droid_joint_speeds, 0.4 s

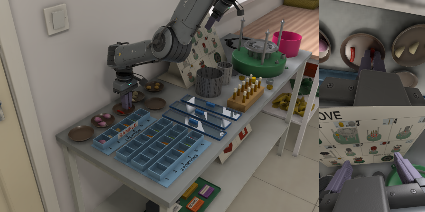R joints 6 64 -40 133 -53 -64 110, 349 -277 255, 48 -7 -87, 8 -99 12, 94. L joints 16 18 -22 61 -50 -60 61, 444 244 19, 0 0 -100, -4 -100 0, 9. Torso joints 627. Base. Camera -356 1075 739, 51 -67 -53, -80 -60 0

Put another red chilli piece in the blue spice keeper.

[0.00, 0.00, 0.00, 0.00, 0.00, 0.00, 0.00, 0.00, -0.10, -0.01, 0.26, 0.35, -0.46, -0.25, 0.20, 0.90, 0.000, 0.000, 0.000, 0.000]
